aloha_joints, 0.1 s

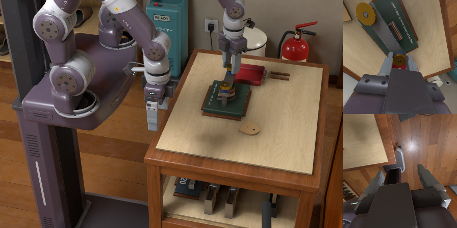R joints -3 -11 27 126 0 38 3, 299 -175 194, -1 0 -100, 0 -100 0, 94. L joints 9 24 21 100 0 35 -142, 439 251 116, -1 0 -100, -74 67 0, 38. Torso joints 688. Base. Camera 659 -1408 1162, -20 77 -60, 97 25 -1
[0.165, 0.419, 0.371, 1.747, 0.005, 0.610, -2.478, 0.40, -0.059, -0.193, 0.468, 2.206, -0.002, 0.666, 0.061, 1.00, 0.688, 0.000, 0.000, 0.000]

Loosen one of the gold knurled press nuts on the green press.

[0.169, 0.416, 0.374, 1.747, 0.010, 0.609, -2.050, 0.22, -0.060, -0.194, 0.468, 2.207, -0.003, 0.666, 0.062, 1.00, 0.688, 0.000, 0.000, 0.000]
